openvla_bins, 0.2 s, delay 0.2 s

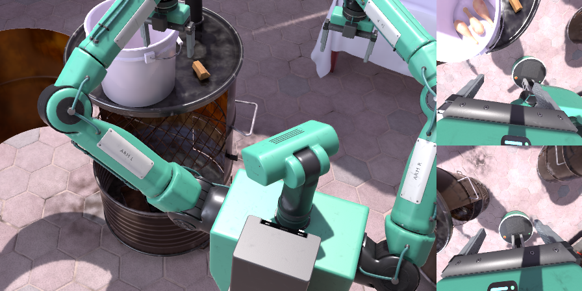R 348 -258 1439, -3 66 75, 94 28 -21, 110. L -126 -250 1324, 0 66 75, 94 26 -23, 110. Camera 2065, 2 -67 -75

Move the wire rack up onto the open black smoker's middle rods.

118 134 140 132 121 137 255 132 132 131 132 146 115 255
